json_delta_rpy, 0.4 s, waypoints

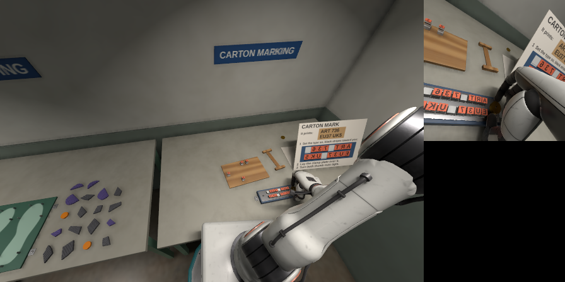R 357 -318 25, 2 -2 -100, 96 -27 3, 19, tips 24 38 154, 24 94 156, 9 63 93, -15 59 83, -31 58 75. Base. Camera 19 151 826, 67 -3 -74, -5 -100 0

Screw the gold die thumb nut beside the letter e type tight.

{"arm": {"position": {"x": 0.3, "y": 0.5, "z": 2.9}, "rotation": {"roll": 0.0, "pitch": 0.0, "yaw": 1.7}, "grip": 0.17, "thumb": {"thumb_x": -0.3, "thumb_y": -3.7, "thumb_z": 0.6}, "index": {"index_x": -0.5, "index_y": 5.3, "index_z": 0.0}, "middle": {"middle_x": 0.0, "middle_y": -0.5, "middle_z": 11.3}, "ring": {"ring_x": 0.0, "ring_y": -0.2, "ring_z": 7.0}, "little": {"little_x": 0.0, "little_y": -0.4, "little_z": 5.1}}, "base": {"forward": -0.1, "left": 0.1, "turn_left": 0.0}}
